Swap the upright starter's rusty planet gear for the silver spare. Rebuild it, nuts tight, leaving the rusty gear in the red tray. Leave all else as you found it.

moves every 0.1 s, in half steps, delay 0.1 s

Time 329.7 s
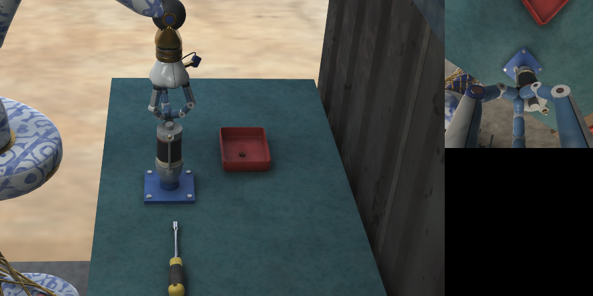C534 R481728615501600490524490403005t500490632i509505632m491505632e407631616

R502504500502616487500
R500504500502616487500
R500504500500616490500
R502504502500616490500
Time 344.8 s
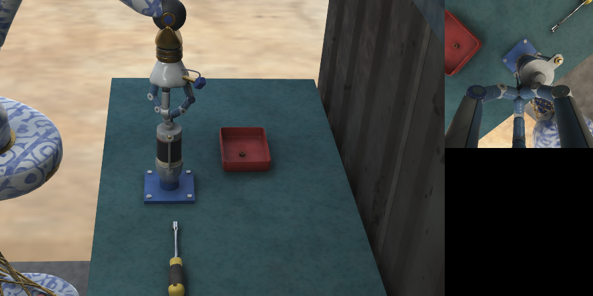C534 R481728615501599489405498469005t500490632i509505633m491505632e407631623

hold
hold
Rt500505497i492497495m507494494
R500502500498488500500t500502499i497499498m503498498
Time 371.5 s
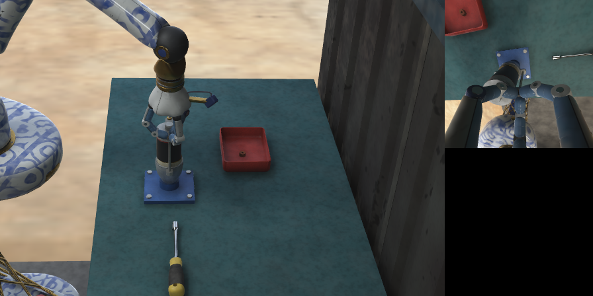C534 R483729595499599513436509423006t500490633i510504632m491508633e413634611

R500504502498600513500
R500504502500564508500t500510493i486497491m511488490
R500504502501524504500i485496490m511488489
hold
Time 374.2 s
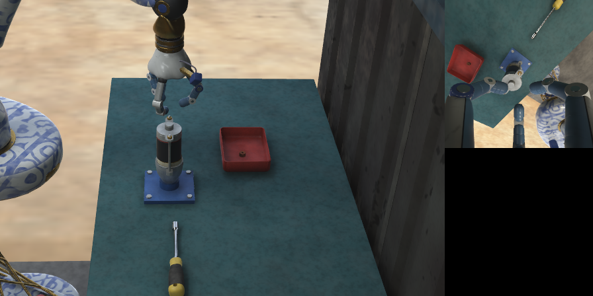C534 R483706595500600502402500481040t500472633i524514633m476514633e406630616

R500482500498500500500
R500494500
hold
hold
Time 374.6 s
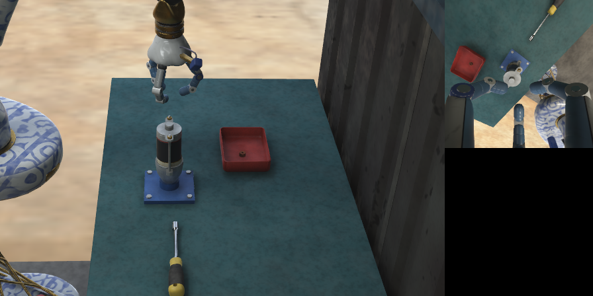C534 R483701595500600500402500481040t500472633i524514633m476514633e405630616

hold
hold
hold
hold
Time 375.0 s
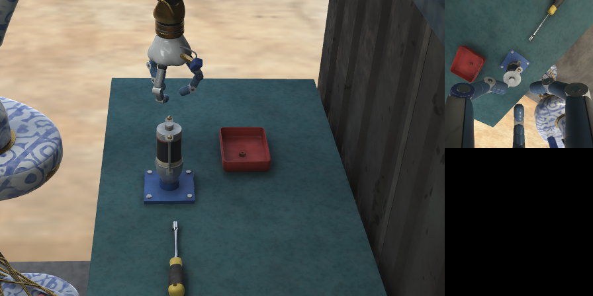C534 R483701595500600500402500480040t500472633i524514633m476514633e405630616

hold
hold
hold
hold
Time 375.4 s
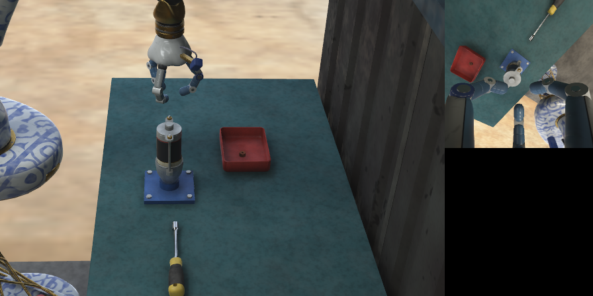C534 R483701595500600500402500480040t500472633i524514633m476514633e405630616

done
